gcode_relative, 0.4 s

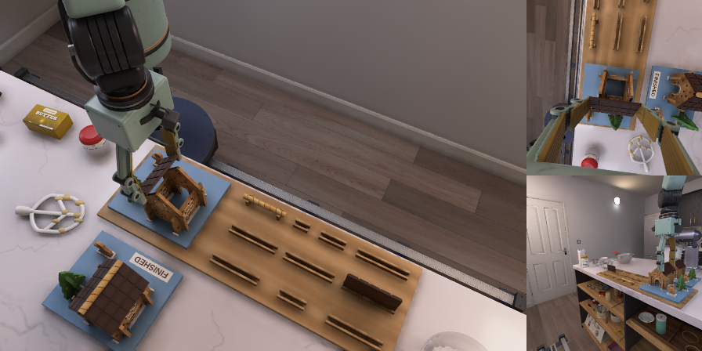R 739 221 146, -1 -1 -100, 86 -52 0, 110. Base. Camera 1246 427 892, -55 2 -84, 4 100 0

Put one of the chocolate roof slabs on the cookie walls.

G91 G1 X1.1 Y1.0 Z-2.2 A0.0 B0.0 C0.5 S108.4
